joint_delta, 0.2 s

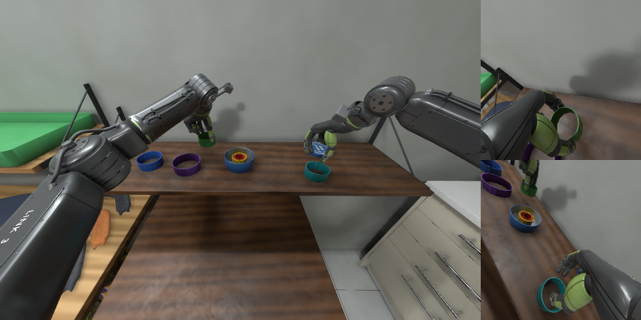R joints 108 56 -87 95 92 -71 17, 539 -242 1168, -1 0 -100, 91 42 -1, 38, tips 15 20 124, 24 73 125, 6 73 125, -10 41 66, -21 39 60. L joints 98 13 -77 54 52 -93 82, 685 136 1159, 11 -13 -99, -73 -68 1, 61, tips 15 -6 125, 24 -83 126, 7 -82 125, -10 -42 56, -22 -41 51. Torso joints 460. Base. Head 0 35. Camera 113 -1 1446, 82 0 -58, 0 -100 0

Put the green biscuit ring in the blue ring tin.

R503499501498502496499500t500500500m500499500r500500500l501500499 L512508487544533509490485t501491500i500505500m500504499r500501501l500500500 T497 B500500500 E500501
